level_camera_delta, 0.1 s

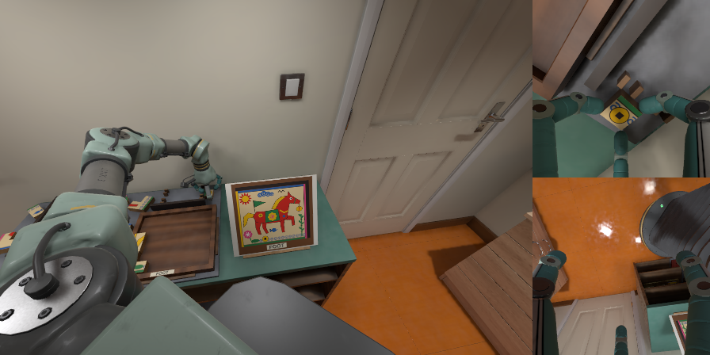R 453 322 -77, 0 100 0, -85 0 52, 142, tips 0 -82 147, 71 41 147, -71 41 147. L -250 629 584, 0 100 -1, -98 0 20, 47, tips 0 32 133, 27 -15 133, -27 -16 132. Base. Camera 1420, 0 68 74, 100 0 0

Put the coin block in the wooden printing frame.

R500500500 L500500500500500500490t500493499i492504500m506504500 B500500500
